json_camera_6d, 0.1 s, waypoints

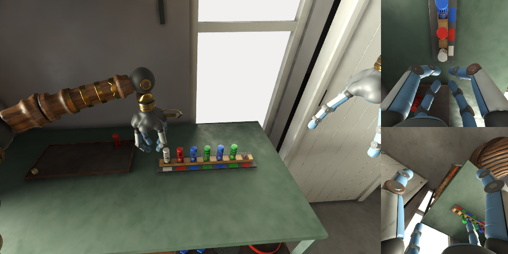R 498 -2 573, 0 80 61, -99 -6 8, 195, tips 0 -110 179, 109 0 179, 0 109 179, -109 0 179. L -152 73 763, 1 79 61, 75 40 -52, 35, tips 0 27 179, 27 0 179, 0 -28 179, -27 0 179. Base. Camera 659, 0 -79 -61
{"right": {"position": [0.498, -0.002, 0.573], "rotation": [-0.101, 0.603, -0.791, -0.995, -0.062, 0.080], "gripper": 0.195, "thumb": [0.000, -0.110, 0.179], "index": [0.109, 0.000, 0.179], "middle": [0.000, 0.109, 0.179], "ring": [-0.109, 0.000, 0.179]}, "left": {"position": [-0.152, 0.073, 0.763], "rotation": [0.657, -0.464, 0.595, 0.754, 0.398, -0.522], "gripper": 0.035, "thumb": [0.000, 0.027, 0.179], "index": [0.027, 0.000, 0.179], "middle": [0.000, -0.028, 0.179], "ring": [-0.027, 0.000, 0.179]}, "base": [0.000, 0.000, 0.000]}

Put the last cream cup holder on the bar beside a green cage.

{"right": {"position": [0.497, -0.002, 0.573], "rotation": [-0.101, 0.604, -0.791, -0.995, -0.061, 0.081], "gripper": 0.195, "thumb": [0.000, -0.110, 0.179], "index": [0.109, 0.000, 0.179], "middle": [0.000, 0.109, 0.179], "ring": [-0.109, 0.000, 0.179]}, "left": {"position": [-0.230, 0.081, 0.761], "rotation": [0.655, -0.458, 0.601, 0.755, 0.395, -0.523], "gripper": 0.035, "thumb": [0.000, 0.027, 0.179], "index": [0.027, 0.000, 0.179], "middle": [0.000, -0.027, 0.178], "ring": [-0.027, 0.000, 0.179]}, "base": [-0.001, 0.000, 0.000]}
